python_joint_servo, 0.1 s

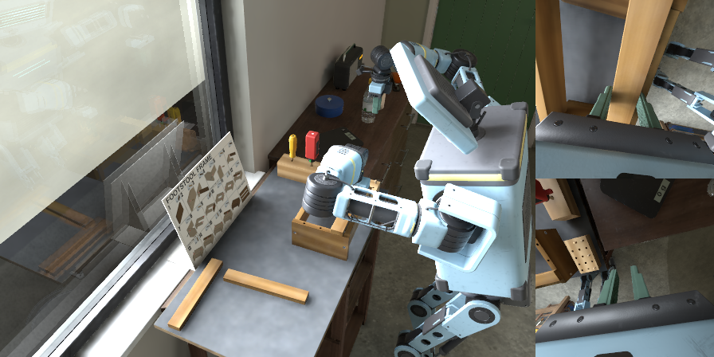R joints 140 71 -106 110 105 -100 40, 407 -388 1130, 0 0 -100, 0 -100 0, 22. L joints 116 15 -105 112 93 -76 6, 367 13 971, 0 1 -100, -100 -2 0, 41. Torso joints 472. Base. Camera 40 1221 2078, 37 -69 -62, -90 -44 -4
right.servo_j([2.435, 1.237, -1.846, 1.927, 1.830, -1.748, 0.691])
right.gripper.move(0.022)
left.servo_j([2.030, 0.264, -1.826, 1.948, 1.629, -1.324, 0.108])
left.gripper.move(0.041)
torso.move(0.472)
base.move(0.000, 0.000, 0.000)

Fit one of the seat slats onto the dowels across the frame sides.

right.servo_j([2.439, 1.233, -1.843, 1.918, 1.832, -1.752, 0.687])
left.servo_j([2.017, 0.256, -1.862, 1.937, 1.606, -1.291, 0.110])
left.gripper.move(0.031)
torso.move(0.470)
